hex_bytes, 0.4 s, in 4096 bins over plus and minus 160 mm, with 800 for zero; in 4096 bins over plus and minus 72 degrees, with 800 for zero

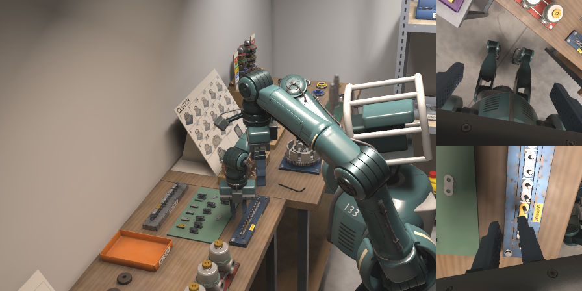R 1 1079 1496, 0 100 0, 100 0 -7, 22. L 52 699 1155, 0 100 0, -4 0 100, 110. Base. Camera 1140, -3 48 88, 100 6 0

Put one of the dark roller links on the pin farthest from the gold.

BFD6B683E80080437CCCA800800800800800800000800800800
